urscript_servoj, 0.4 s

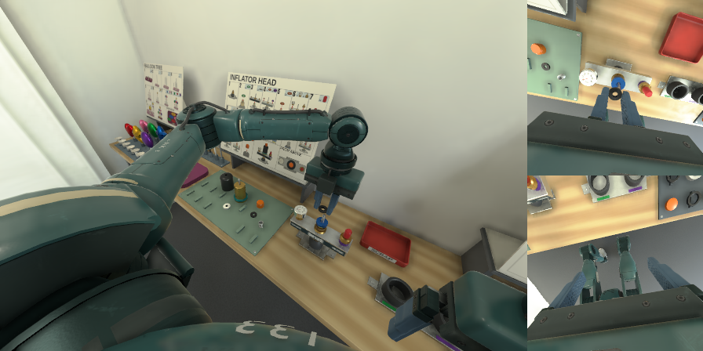R joints 97 34 -71 138 111 -100 108, 243 -99 215, 0 0 -100, 0 -100 0, 110. L joints 93 36 -86 105 94 -95 69, 437 121 159, 0 0 -100, -1 -100 0, 23. Torso joints 313. Base. Camera 98 53 490, 63 49 -60, 61 -79 0
servoj([1.7016, 0.5850, -1.2451, 2.4155, 1.9456, -1.7462, 1.8828]) # right
rq_move(0) # right
servoj([1.6290, 0.6261, -1.5001, 1.8285, 1.6448, -1.6560, 1.1993]) # left
rq_move(202) # left
set_torso([0.313])
set_base([0.000, 0.000, 0.0000])

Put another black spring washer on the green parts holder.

servoj([1.7046, 0.5853, -1.2415, 2.4136, 1.9510, -1.7480, 1.8819]) # right
servoj([1.6280, 0.8359, -1.5136, 1.8972, 1.6423, -1.6505, 1.0573]) # left
rq_move(255) # left
set_torso([0.312])
